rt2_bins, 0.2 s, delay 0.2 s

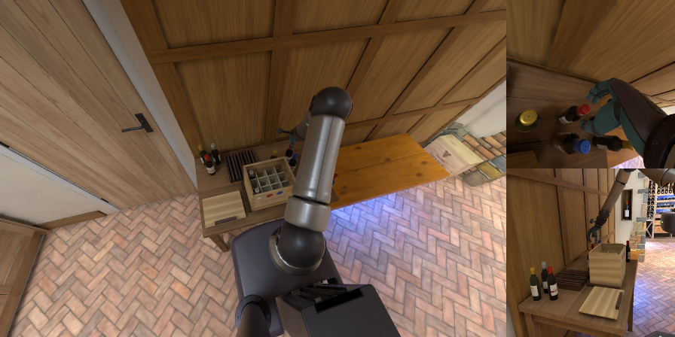R 620 -270 207, -1 1 -100, 90 -43 -1, 45, tips 15 17 125, 23 77 125, 6 77 125, -10 40 66, -21 39 60. Base. Camera 12 133 991, 53 -14 -84, -26 -97 0

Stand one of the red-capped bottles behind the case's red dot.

0 128 128 128 128 128 128 134 128 128 128 128 128 128 128 128 128 128 128 128 128 128 128 128 128 128
